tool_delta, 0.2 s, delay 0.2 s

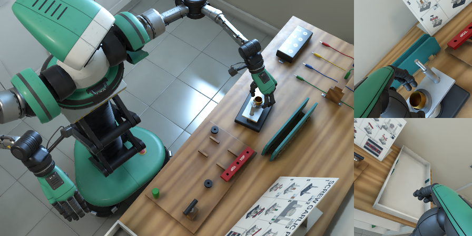R -318 1054 356, 0 100 0, 65 0 -76, 96, tips 15 -12 123, 21 106 124, 4 106 125, -13 107 122, -28 104 102. L 302 1244 807, 0 100 0, -65 0 76, 48, tips 15 -15 125, 24 -78 126, 7 -79 125, -10 -41 63, -21 -39 57. Base. Camera 2223, -1 86 50, 100 2 0

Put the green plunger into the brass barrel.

R500500500 L500500477500500500499t500500500i500501500m500500500r500501502l500500502 B500500500
